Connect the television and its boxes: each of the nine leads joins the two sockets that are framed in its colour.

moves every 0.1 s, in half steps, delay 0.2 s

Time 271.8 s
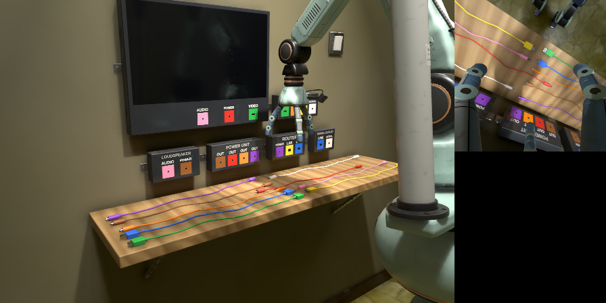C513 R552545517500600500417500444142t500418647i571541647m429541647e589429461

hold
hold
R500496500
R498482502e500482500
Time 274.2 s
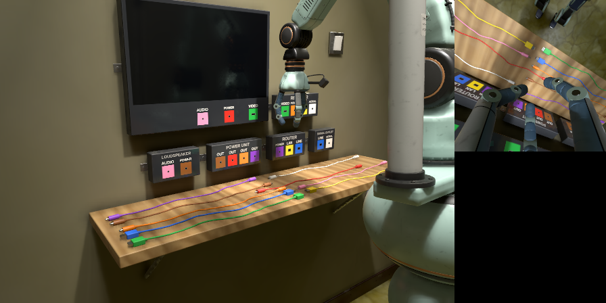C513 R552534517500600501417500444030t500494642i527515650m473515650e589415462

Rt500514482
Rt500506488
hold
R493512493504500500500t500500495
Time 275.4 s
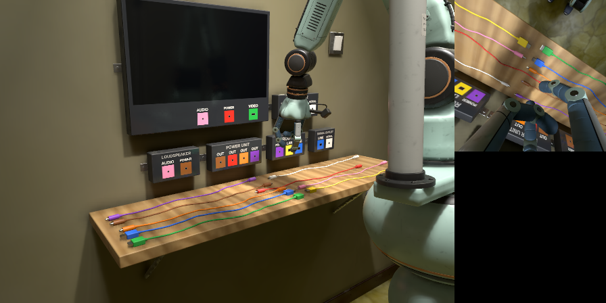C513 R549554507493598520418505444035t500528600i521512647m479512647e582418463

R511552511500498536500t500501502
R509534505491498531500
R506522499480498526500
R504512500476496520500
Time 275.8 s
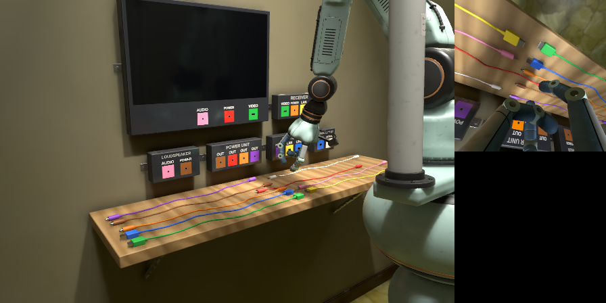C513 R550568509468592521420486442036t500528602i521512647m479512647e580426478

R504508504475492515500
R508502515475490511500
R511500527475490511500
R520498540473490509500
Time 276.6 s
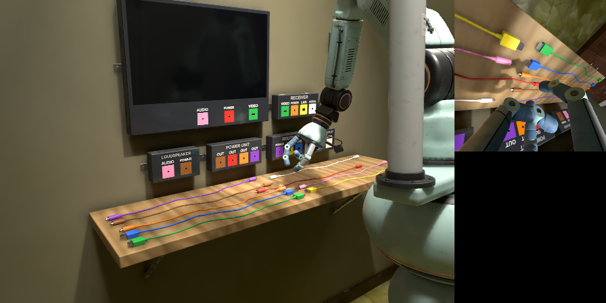C513 R555570516448584484432448448036t500529603i521512647m479512647e591437497

R528550517487494495500
R509536505
hold
R500502500
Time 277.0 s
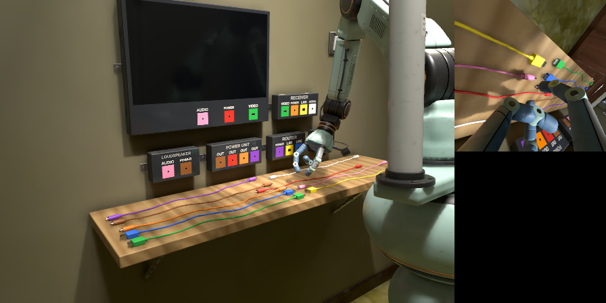C513 R565579524453582466434442452036t500529603i521512647m479512647e596450508

R500500498
hold
R498502500
R498508500
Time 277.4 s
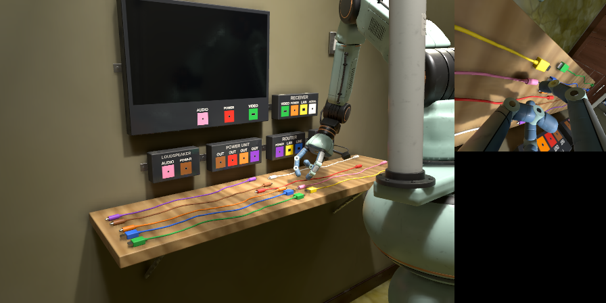C513 R565581524453582466434442452036t500529603i521512647m479512647e596451509

R500512500
R500512500
R500510500
R498510498
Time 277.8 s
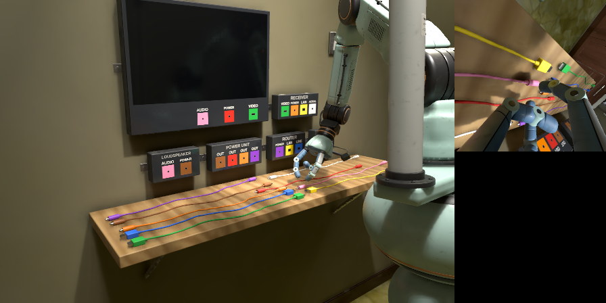C513 R565583524453582466434442452036t500529603i521512647m479512647e596453510

R498512498
R500512500
R500512500
R500510500
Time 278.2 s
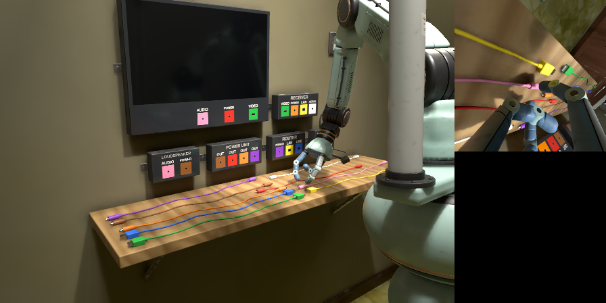C513 R564585523453582466434443452036t500529603i521512647m479512647e595454511

R500510500500498500500
R500510500
R500510500
R500510500
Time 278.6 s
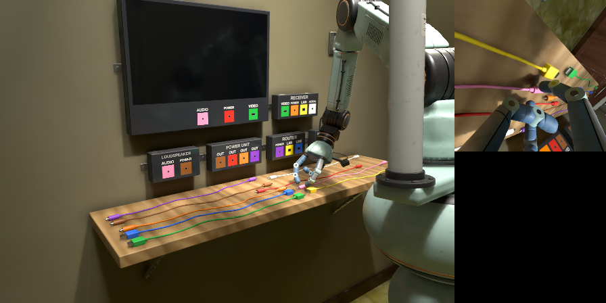C513 R564588523454582466434442452036t500529603i521512647m479512647e595456512

R500510500
R500510500
R500500500m499499500
Ri500497500m499497500
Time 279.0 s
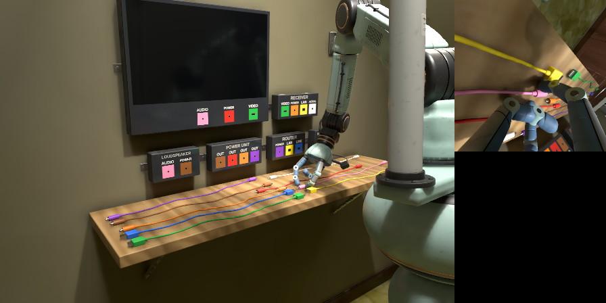C513 R564590524453582466434442452036t500529603i521513647m479513647e595458513

Rm499497500
Ri500499500
R500500500
Rm500499501
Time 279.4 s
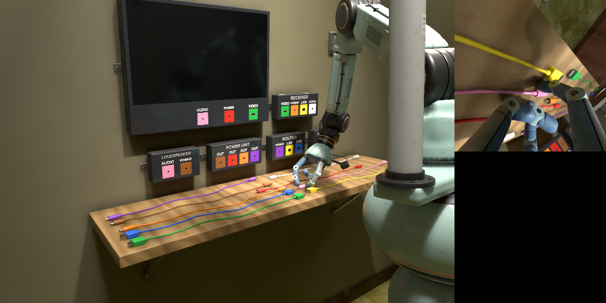C513 R564589524453582466434442452036t500529603i521512647m478512646e595458513

Rm501499501
R500500500
hold
Ri500501500m501500499
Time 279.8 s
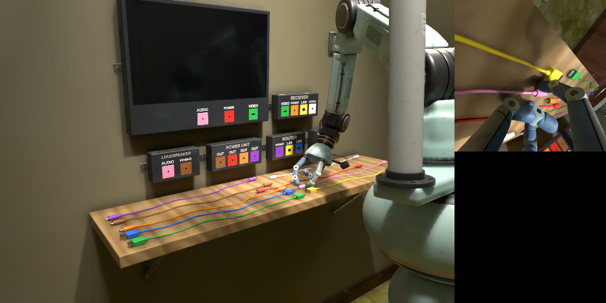C513 R564589524453582466434442451036t500529603i521512647m479512647e595458513

hold
R500500500m501501498
R502498496m500501498
R505498491m499500500
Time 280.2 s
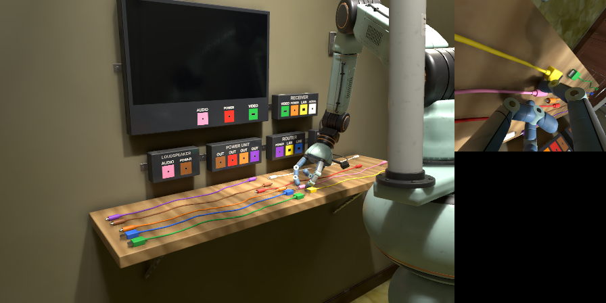C513 R564589524453582466434442452035t500529603i521512647m479512647e595458513

hold
hold
R500500500
hold
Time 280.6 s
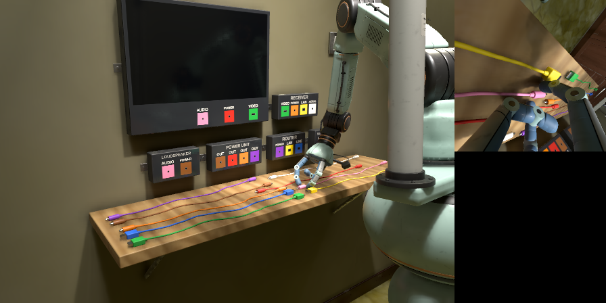C513 R565589522454582466434442452036t500529603i521513647m479512646e595457513

Ri494496500m506496501
Ri483490494m517490495
Ri482489492m519489492
Ri482489491m520489489
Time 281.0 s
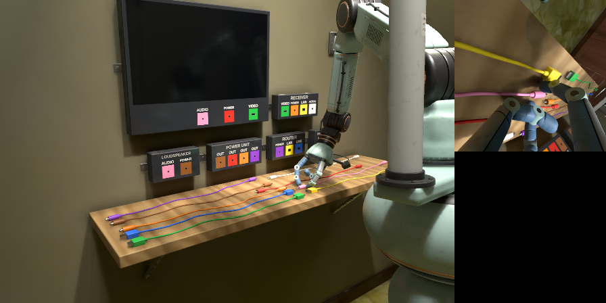C513 R565589522454582466434442452035t500529603i520512647m479512647e595457513

Ri481490489m520489486
Ri480492488m521491485
hold
Ri481495488m521494486
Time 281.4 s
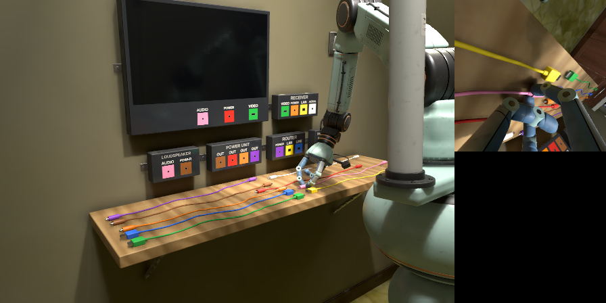C513 R565589522453582466434442452018t500529603i511503643m489503644e595457513

Rt500500499
hold
hold
hold
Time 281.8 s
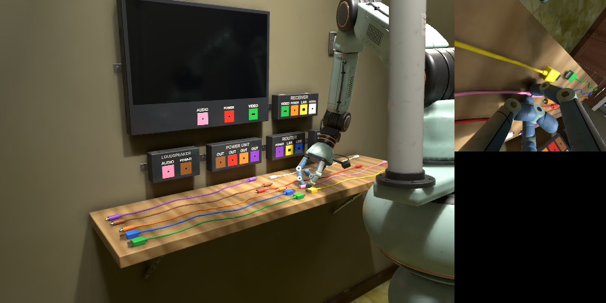C513 R565589522453582466434442452018t500529602i510502643m489502643e595457513

Rt500500501i496500496m507499495
Ri510506499m490506499
Ri510506498m490506498
Ri510506498m490506498
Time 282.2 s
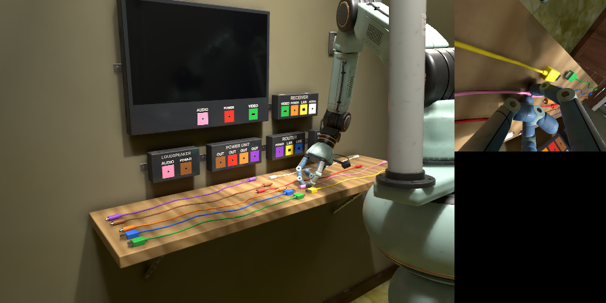C513 R565589522453582466434442452018t500529602i511502643m489502643e595457513

Ri509507502m490507502
Ri503505504m497504504
Rt500500499i499503505m501503505
hold
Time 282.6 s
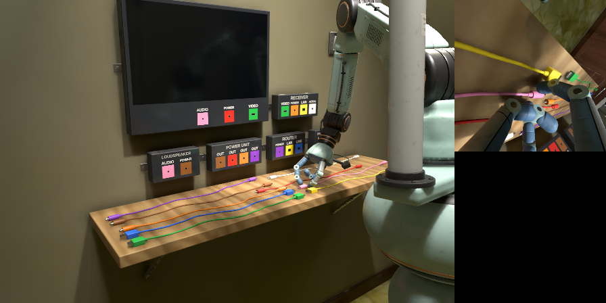C513 R565589522454582466434442452034t500529603i522508641m479509641e595457513

hold
Rt500500501i498499501
Rt500500501m501500501
hold
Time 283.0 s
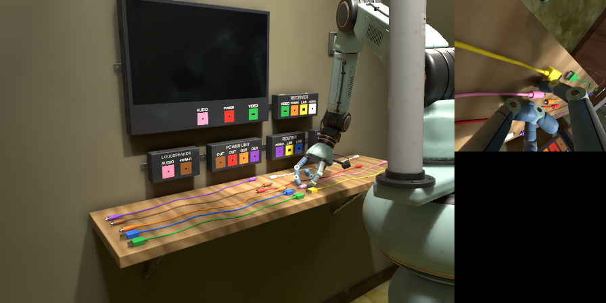C513 R565589522454582466434442452035t500529602i521512646m479512646e595457513

Ri499500500
R506500503
R513500507
hold
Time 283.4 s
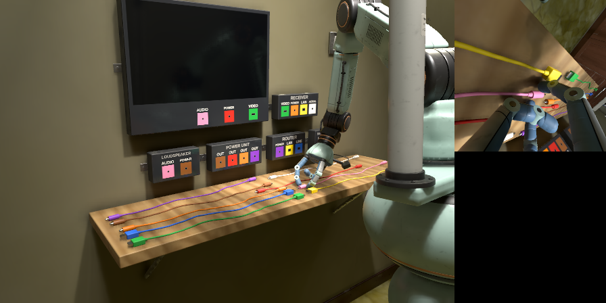C513 R565589522454582466434442452034t500529603i520511646m480512647e595457513

hold
R500500500
hold
Ri491495500m508495500
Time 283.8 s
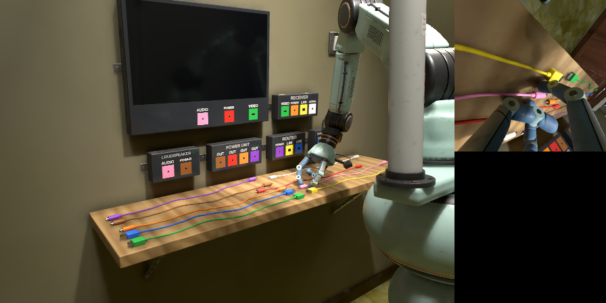C513 R567589523454582466434442452034t500529603i520511646m480512647e597457513

Ri481489492m519489492
Ri481489491m519489491
Ri480488486m520488486
Ri480490485m520489485
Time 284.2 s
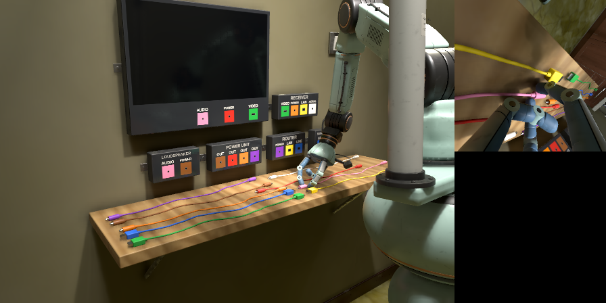C513 R567589523454582466434442452024t500529603i513508646m486508646e597457513

Ri479492484m521492484
Ri478496484
hold
Rt500500499m520495486
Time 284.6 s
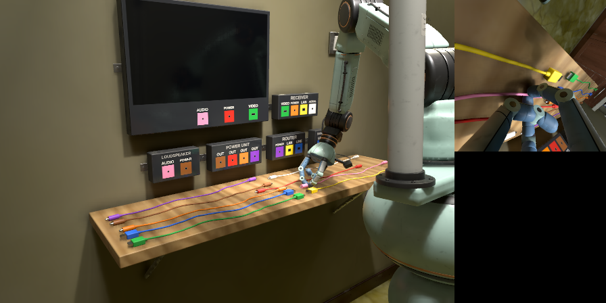C513 R567589523454582466434442451014t500529603i507499641m491500641e597457513

hold
hold
hold
hold
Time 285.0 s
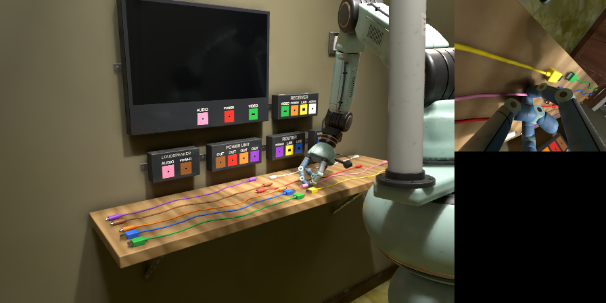C513 R567589523454582466434442451013t500529602i507499640m491500641e597457513

hold
hold
hold
hold
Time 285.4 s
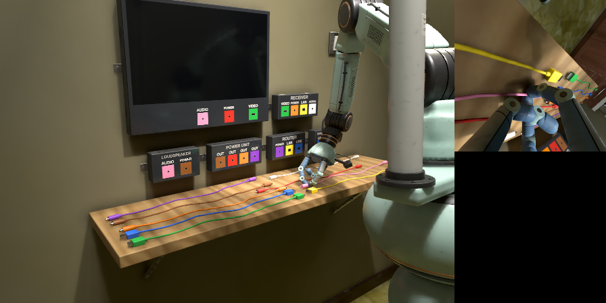C513 R567589523454582466434442451013t500529602i507499640m491500641e597457513

hold
R487480493
R468460481
R442456464
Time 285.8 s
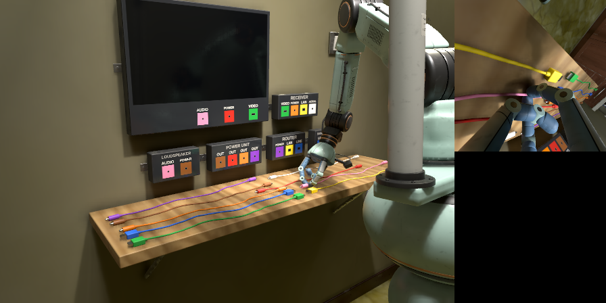C513 R567589523454582466434442451013t500529602i507499640m491500641e597457513

R421464450
R410474445
R408482443
R406488443
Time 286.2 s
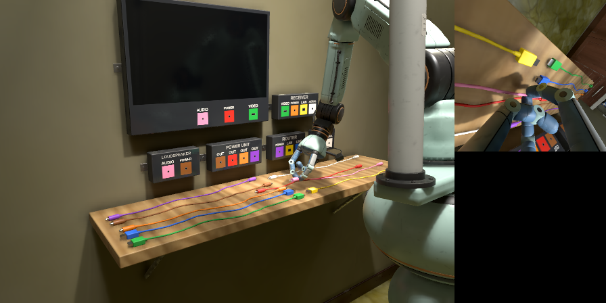C513 R555580516454582466434443451014t500529602i507498640m491499641e589449506

R406490443500502502500
R406492441
R408494443498502500500
R406496443498502500500
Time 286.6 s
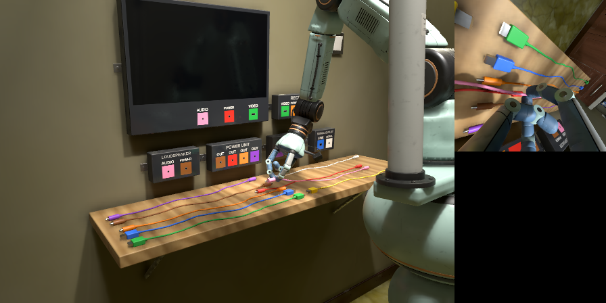C513 R534577503454582466434443452014t500529602i507498640m491499641e575445498

R404496441500502502500
R406494443500504502500
R406494443
R404494443500504500500
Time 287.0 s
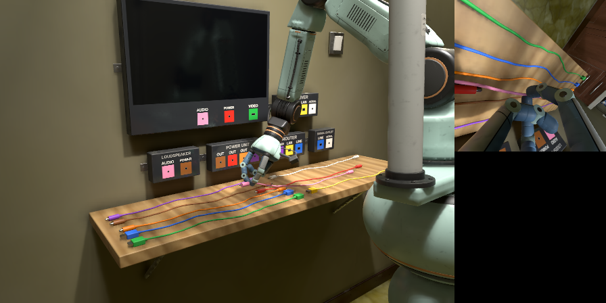C513 R513576491453582467433443453014t500529602i507498640m491499641e562444489

R406494445500506500500
R406494443500506500500
R408494443502504500500
R406494445502506500500
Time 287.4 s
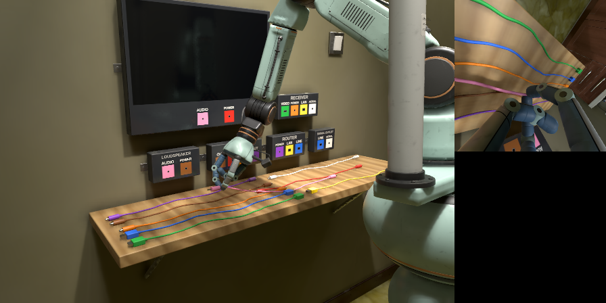C513 R492575478453582468431443455014t500529602i507498640m491499641e551445478

R406492443500508500500
R404492441500508500500
R406492441500508500500
R406492441500508502500
